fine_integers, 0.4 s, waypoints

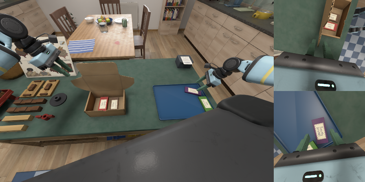R 430 -567 81, 22 28 -94, 80 -60 1, 68. L 633 194 258, -7 -34 -94, -97 26 -3, 25. Base. Head -19 54. Camera 185 -24 577, 56 -19 -81, -32 -95 0
43044,-56655,8114,-26333,-13275,-4846,6805,63297,19398,25816,17312,-22687,3429,2501,0,0,0,-3306,9411

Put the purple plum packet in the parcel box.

43165,-56629,2106,-26346,-13269,-4832,6805,63303,19389,25807,17287,-22685,3425,2501,-11,-18,0,-3283,9406
